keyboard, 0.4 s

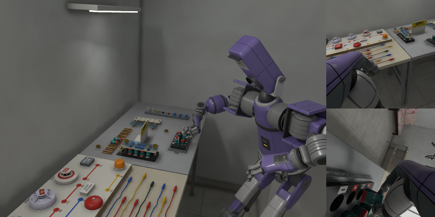R 167 694 1442, -81 44 -40, 50 14 -86, 8, tips 15 31 124, 16 64 126, 7 46 62, -10 44 55. L 387 520 793, 10 91 41, 97 0 -24, 96, tips 15 12 123, 21 -106 124, 4 -106 125, -13 -107 122. Base. Camera 1582, 2 35 94, 100 -5 0

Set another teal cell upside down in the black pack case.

R> a1 f5 x8
